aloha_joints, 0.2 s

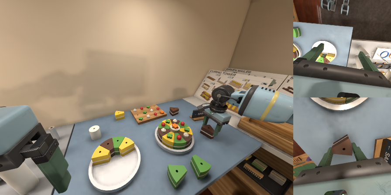R joints 134 68 -100 90 -86 90 -69, 524 -466 43, 1 0 -100, 100 1 1, 59. L joints 154 37 -79 120 128 -102 89, 340 134 244, 0 0 -100, 0 100 0, 110. Torso joints 326. Base. Head -16 25. Camera 228 -25 420, 87 -25 -42, -28 -96 0
[2.694, 0.652, -1.378, 2.101, 2.234, -1.772, 1.562, 1.00, 2.347, 1.194, -1.752, 1.574, -1.496, 1.576, -1.204, 0.53, 0.326, 0.000, 0.000, 0.000, -0.282, 0.436]

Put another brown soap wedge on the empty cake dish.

[2.695, 0.654, -1.377, 2.102, 2.235, -1.772, 1.562, 1.00, 2.375, 1.188, -1.729, 1.570, -1.485, 1.625, -1.192, 0.48, 0.326, 0.000, 0.000, 0.000, -0.282, 0.435]
